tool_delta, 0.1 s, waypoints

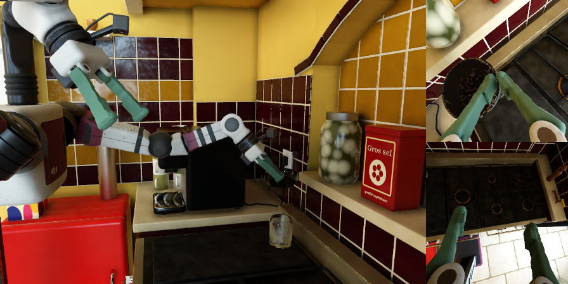R -137 35 482, 61 79 -10, -17 0 -99, 100. L 198 252 918, 67 73 -14, -25 4 -97, 1. Camera 1409, 0 16 99, 100 0 0

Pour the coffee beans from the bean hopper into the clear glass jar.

R482500521 L480502519500500500499
